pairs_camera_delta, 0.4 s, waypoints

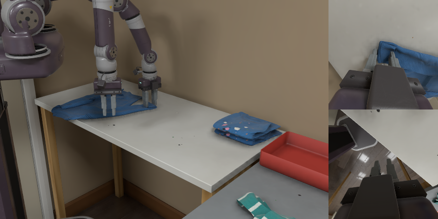R -200 7 1305, -1 93 38, 99 -4 11, 22. L -66 -30 1650, 0 92 39, -81 22 -54, 36. Base. Camera 624, 0 -92 -38

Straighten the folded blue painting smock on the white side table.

R: position x=+0 y=+0 z=-1 rotation rx=+0.0 ry=-0.3 rz=+0.0 | L: position x=-1 y=+2 z=+0 rotation rx=-0.3 ry=+0.9 rz=+0.2 grip=-7 | base forward=+0 left=+0 turn_left=+0.0
